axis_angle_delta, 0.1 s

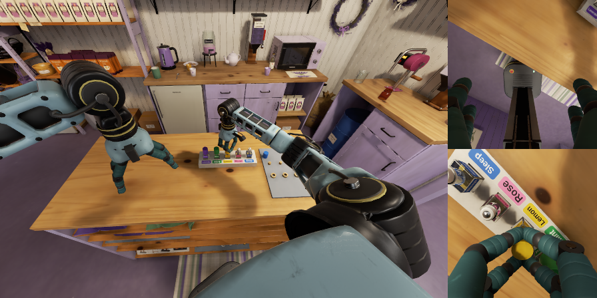R 529 -331 102, 0 0 -100, -27 96 -1, 0, tips 19 -4 130, 19 6 131, -19 5 131, -19 -6 131. L 409 8 313, 0 0 -100, 0 -100 0, 112, tips 19 66 131, 19 -66 131, -19 -66 131, -19 66 131. Head -33 47. Camera 112 -36 637, 57 -37 -73, -54 -84 0

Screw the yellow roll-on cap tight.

right position: 0.0 0.0 -0.1; rotation: 0.00 0.00 -1.00 38.0; thumb: 0.0 1.2 -0.6; index: 0.0 -1.9 -1.0; middle: 0.0 -2.0 -1.1; ring: 0.0 2.0 -1.1
left position: 0.0 0.0 0.0; rotation: 0.27 -0.01 0.96 0.1
